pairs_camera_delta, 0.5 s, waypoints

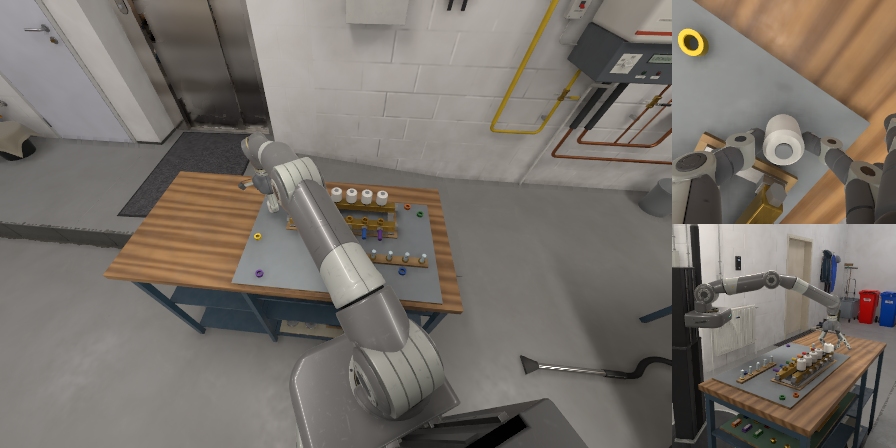R -269 -88 1093, -1 61 79, -41 -73 55, 36, tips 0 -31 175, 30 112 167, 0 28 177, -30 113 167. Base. Head -22 51. Camera 861, 0 -63 -77

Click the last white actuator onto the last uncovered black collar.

position x=+0 y=-6 z=-7 rotation rx=+0.0 ry=+0.0 rz=-0.1 grip=-15 thumb thumb_x=+0 thumb_y=+22 thumb_z=-8 index index_x=+0 index_y=-11 index_z=+7 middle middle_x=+0 middle_y=-34 middle_z=-14 ring ring_x=+0 ring_y=-8 ring_z=+5 | base forward=+0 left=+0 turn_left=+0.0
